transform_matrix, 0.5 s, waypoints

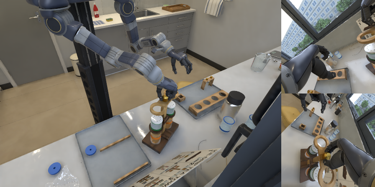R 592 -46 304, -1 0 -100, 52 85 -1, 23, tips 14 27 124, 24 64 125, 7 65 125, -9 40 61, -21 40 55. L 543 201 311, 42 -1 -91, -91 2 -42, 72, tips 15 -3 125, 24 -90 125, 6 -90 125, -10 -40 66, -22 -39 59. Base. Camera 872 -546 800, -51 58 -64, 76 65 -1
right matrix: -0.853 0.522 -0.007 0.592 0.522 0.853 -0.002 -0.046 0.005 -0.006 -1.000 0.304; gripper: 0.023; thumb: 0.014 0.027 0.124; index: 0.024 0.064 0.125; middle: 0.007 0.065 0.125; ring: -0.009 0.040 0.061; little: -0.021 0.040 0.055
left matrix: -0.019 -0.905 0.425 0.543 -1.000 0.017 -0.010 0.201 0.002 -0.425 -0.905 0.311; gripper: 0.072; thumb: 0.015 -0.003 0.125; index: 0.024 -0.090 0.125; middle: 0.006 -0.090 0.125; ring: -0.010 -0.040 0.066; little: -0.022 -0.039 0.059
base: 0.000 0.000 0.000

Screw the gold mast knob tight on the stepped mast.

right matrix: 0.074 0.997 -0.004 0.591 0.997 -0.074 -0.002 -0.045 -0.003 -0.004 -1.000 0.304; gripper: 0.008; thumb: 0.017 0.041 0.121; index: 0.023 0.057 0.123; middle: 0.006 0.057 0.123; ring: -0.009 0.041 0.057; little: -0.021 0.040 0.053
left matrix: -0.019 -0.905 0.425 0.542 -1.000 0.017 -0.009 0.201 0.001 -0.425 -0.905 0.312; gripper: 0.073; thumb: 0.015 -0.002 0.125; index: 0.024 -0.091 0.125
